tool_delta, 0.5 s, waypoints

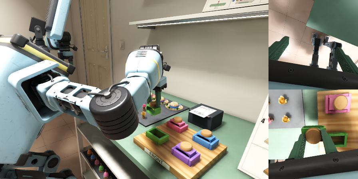R 83 263 638, 12 98 14, 73 1 -68, 37. L -453 202 1071, 0 100 0, 73 0 -69, 110. Base. Camera 407, 0 31 95, 100 0 0

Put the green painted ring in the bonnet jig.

R436565516501500497490 L500501501 B500500500
